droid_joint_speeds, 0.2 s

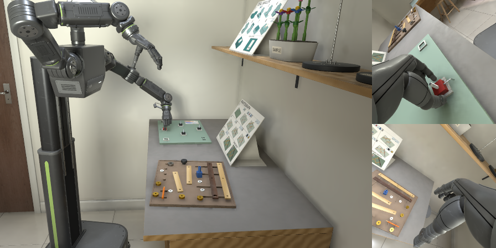R joints -2 122 23 116 -74 62 -141, 453 -305 530, 0 0 -100, 100 0 0, 81, tips 13 -10 103, 18 89 104, 3 90 105, -11 90 102, -24 88 86. L joints 31 65 -62 55 130 -64 -114, 394 468 33, 0 -1 -100, -23 97 -1, 20, tips 13 -17 104, 13 -62 106, 5 -36 59, -9 -34 52, -18 -33 47. Torso joints 863. Base. Camera 707 -1387 657, -9 95 -30, 99 10 3

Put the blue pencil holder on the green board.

[0.01, 0.00, 0.00, 0.01, 0.00, 0.00, 0.00, 0.00, 0.000, 0.000, 0.000, 0.000, 0.000, 0.000, 0.000, 0.000, 0.000, 0.000, 0.000, 0.000, 0.000, 0.000, 0.000, 0.01, 0.33, 0.05, 0.49, -0.01, 0.02, 0.27, 0.75, 0.000, 0.000, 0.000, 0.000, 0.000, 0.000, 0.000, 0.000, 0.005, 0.001, 0.000, 0.005, 0.000, 0.000, 0.000, 0.000, 0.000, 0.000, 0.00]
